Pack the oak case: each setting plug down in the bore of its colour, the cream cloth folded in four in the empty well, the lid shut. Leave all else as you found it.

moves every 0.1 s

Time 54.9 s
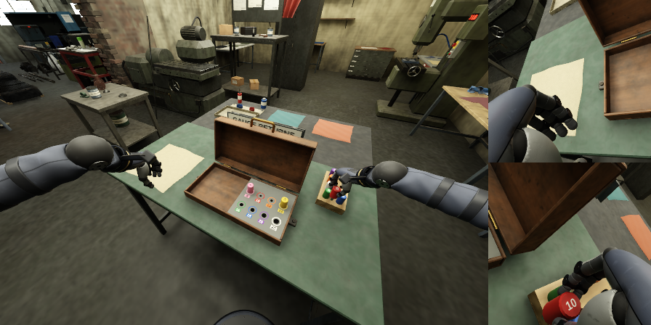C542 R591629349500600500491500600022t514527624i524563626m506563625r490541557l478541551e635565258 L425604340500600500500500400034t515478624i521428625m504429625r487427622l472426609e366560260 E500542

R447500493
R446500503r500502499
R447501510
R449500517
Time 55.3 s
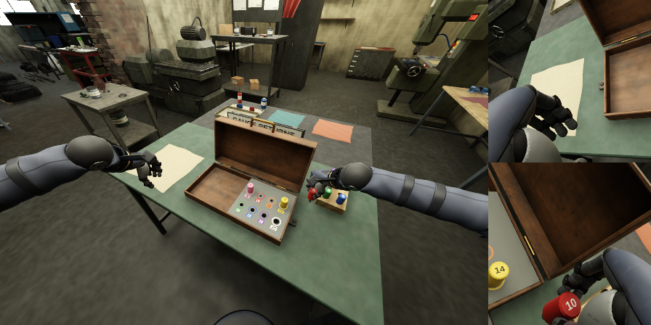C542 R565630348500600500491500600022t514527624i524563626m506563625r490543556l478542551e628568272 L425605340500600500500500400034t515478624i521428625m504429625r487427622l472426609e366560260 E500542

R450499521e470507544
R450499521e467505542
R451499521e464505539
R451500522e461506536
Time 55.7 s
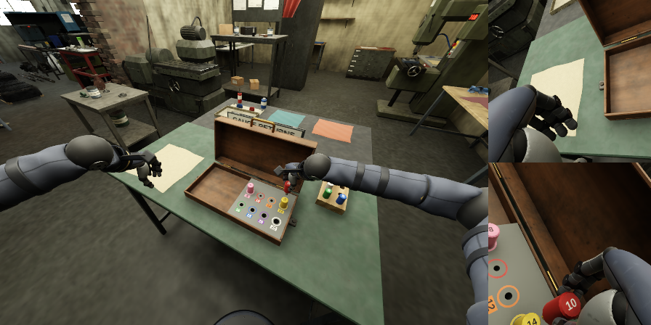C542 R543630357500600499491501600022t514527624i524563626m506563625r490543556l478542551e614571291 L425604340500600500500500400034t515478624i521428625m504429625r487427622l472426609e366560260 E500542

R451502521e459507533
R455512519e460510527
R462523516
R477532510
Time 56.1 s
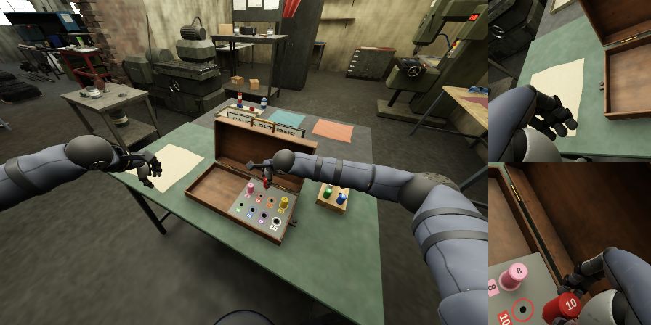C542 R523635366500600499491501600022t514527624i524563626m506563625r490543556l478542551e596575303 L425604340500600500500500400034t515478624i521428625m504429625r487427622l472426609e366560260 E500542

R492535504
R500523500
hold
hold
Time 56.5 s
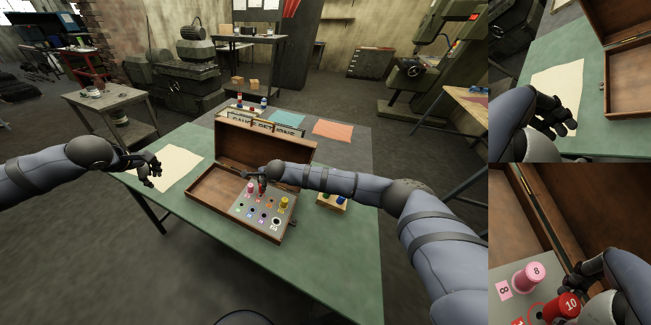C542 R520645367500600499491501600022t514527624i524563626m506563625r490543556l478542551e592581303 L425604340500600500500500400034t515478624i521428625m504429625r487427622l472426609e366560260 E500542

hold
R499502500501500503500
R500505500502500505500
R501506500
